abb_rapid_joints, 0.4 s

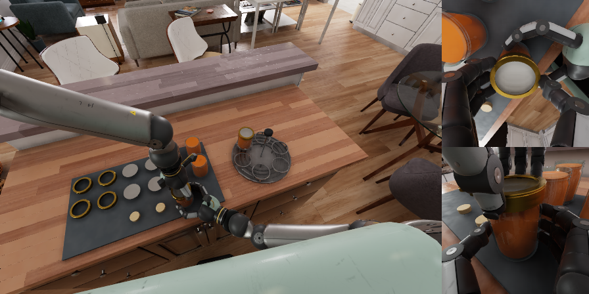R joints 11 33 -79 97 27 5 115, 414 69 53, 64 76 -14, 77 -64 0, 63, tips 0 -41 145, 23 40 146, 0 40 146, -23 40 146. L joints 103 15 -128 114 -54 -2 -143, 420 76 116, 0 0 -100, -83 -55 0, 65, tips 0 42 145, 23 -34 146, 0 -41 146, -23 -34 146. Torso joints 932. Base. Camera 126 -15 740, 58 -12 -80, -19 -98 0
T_ROB_R: MoveAbsJ [10.8,33.1,-79.3,97.5,26.5,5.1,115.4], vmax, fine, tool0;
T_ROB_R: g_MoveTo 63.4;
T_ROB_R: Set_thumb [0.0,-41.2,144.7];
T_ROB_R: Set_index [23.0,40.2,146.3];
T_ROB_R: Set_middle [0.0,40.0,146.3];
T_ROB_R: Set_ring [-23.0,39.6,146.5];
T_ROB_L: MoveAbsJ [102.6,15.5,-127.6,114.0,-54.0,-1.9,-142.7], vmax, fine, tool0;
T_ROB_L: g_MoveTo 65.0;
T_ROB_L: Set_thumb [0.0,41.7,144.6];
T_ROB_L: Set_index [23.0,-34.4,146.3];
T_ROB_L: Set_middle [0.0,-41.1,146.5];
T_ROB_L: Set_ring [-23.0,-34.3,146.2];
Set_torso [932.1];
Set_base [0.0,0.0,0.0];

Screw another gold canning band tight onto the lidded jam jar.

T_ROB_R: MoveAbsJ [10.9,33.2,-79.3,97.5,26.5,5.2,115.4], vmax, fine, tool0;
T_ROB_R: g_MoveTo 49.0;
T_ROB_R: Set_thumb [0.0,-11.1,137.4];
T_ROB_R: Set_index [23.0,22.7,143.5];
T_ROB_R: Set_middle [0.0,22.5,143.5];
T_ROB_R: Set_ring [-23.0,22.1,143.6];
T_ROB_L: MoveAbsJ [102.6,15.5,-127.8,113.9,-53.8,-1.9,-143.6], vmax, fine, tool0;
T_ROB_L: g_MoveTo 65.1;
T_ROB_L: Set_thumb [0.0,42.8,144.6];
T_ROB_L: Set_index [23.0,-35.4,146.3];
T_ROB_L: Set_middle [0.0,-42.1,146.5];
T_ROB_L: Set_ring [-23.0,-35.3,146.2];
Set_base [0.1,0.1,0.0];
